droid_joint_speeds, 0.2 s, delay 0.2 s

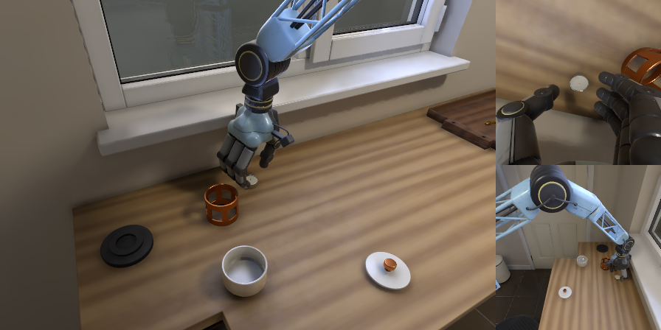R joints 40 59 9 79 -13 38 -79, 736 -464 54, 8 -6 -100, 60 80 0, 64, tips 0 -45 176, 30 42 178, 0 42 178, -30 42 178. Torso joints 623. Base. Camera 625 139 522, 16 -78 -60, -98 -20 1

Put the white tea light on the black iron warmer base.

[-0.01, 0.05, -0.01, -0.02, -0.01, -0.04, 0.01, 0.67, 0.000, 0.016, -0.005, 0.000, -0.006, -0.002, 0.000, -0.006, -0.002, 0.000, -0.006, -0.002, 0.000, 0.000, 0.000, 0.00]
